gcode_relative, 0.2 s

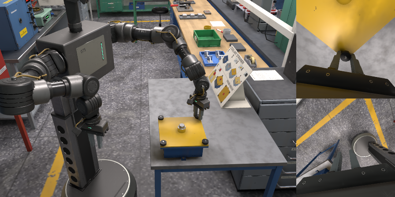R 379 -337 1072, 0 0 -100, -99 -16 0, 23. L 652 183 960, 0 1 -100, -86 51 0, 30. Base. Camera 969 -945 1814, -41 74 -54, 88 47 -3

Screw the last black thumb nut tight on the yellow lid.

T2 G91 G1 X0.0 Y0.0 Z0.0 A0.0 B0.0 C0.0 S21.2
